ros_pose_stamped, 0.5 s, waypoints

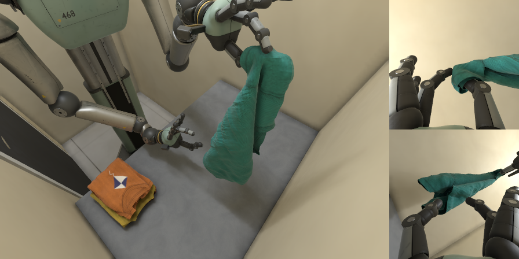R 533 74 217, 80 39 46, -42 -20 89, 46, tips 0 -33 145, 23 99 132, 0 31 147, -23 103 129. L 659 121 604, 98 -18 4, 4 -1 -100, 0, tips 0 8 146, 23 -78 145, 0 -9 149, -23 -78 145. Base. Camera 808 -147 785, -44 36 -82, 65 76 -2
right_pose: {position: {x: 0.5326, y: 0.0740, z: 0.2172}, orientation: {x: 0.274, y: 0.439, z: 0.726, w: 0.453}}
right_gripper: {position: 0.0461}
right_thumb: {thumb_x: 0.0000, thumb_y: -0.0331, thumb_z: 0.1451}
right_index: {index_x: 0.0230, index_y: 0.0994, index_z: 0.1320}
right_middle: {middle_x: 0.0000, middle_y: 0.0307, middle_z: 0.1467}
right_ring: {ring_x: -0.0230, ring_y: 0.1028, ring_z: 0.1289}
left_pose: {position: {x: 0.6591, y: 0.1207, z: 0.6039}, orientation: {x: -0.443, y: 0.531, z: -0.555, w: 0.463}}
left_gripper: {position: 0.0000}
left_thumb: {thumb_x: 0.0000, thumb_y: 0.0083, thumb_z: 0.1461}
left_index: {index_x: 0.0230, index_y: -0.0780, index_z: 0.1451}
left_middle: {middle_x: 0.0000, middle_y: -0.0087, middle_z: 0.1487}
left_ring: {ring_x: -0.0230, ring_y: -0.0777, ring_z: 0.1449}
base: {forward: 0.0000, left: 0.0000, turn_left: 0.000}

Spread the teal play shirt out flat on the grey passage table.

right_pose: {position: {x: 0.5502, y: 0.0761, z: 0.2190}, orientation: {x: 0.274, y: 0.439, z: 0.726, w: 0.453}}
right_gripper: {position: 0.0464}
right_thumb: {thumb_x: 0.0000, thumb_y: -0.0330, thumb_z: 0.1450}
right_index: {index_x: 0.0230, index_y: 0.1031, index_z: 0.1285}
right_middle: {middle_x: 0.0000, middle_y: 0.0307, middle_z: 0.1466}
right_ring: {ring_x: -0.0230, ring_y: 0.1025, ring_z: 0.1291}
left_pose: {position: {x: 0.6589, y: 0.1209, z: 0.6043}, orientation: {x: -0.443, y: 0.531, z: -0.555, w: 0.463}}
left_thumb: {thumb_x: 0.0000, thumb_y: -0.0099, thumb_z: 0.1367}
left_index: {index_x: 0.0230, index_y: -0.0779, index_z: 0.1452}
left_middle: {middle_x: 0.0000, middle_y: 0.0202, middle_z: 0.1330}
left_ring: {ring_x: -0.0230, ring_y: -0.0778, ring_z: 0.1449}
base: {forward: 0.0008, left: 0.0004, turn_left: 0.000}
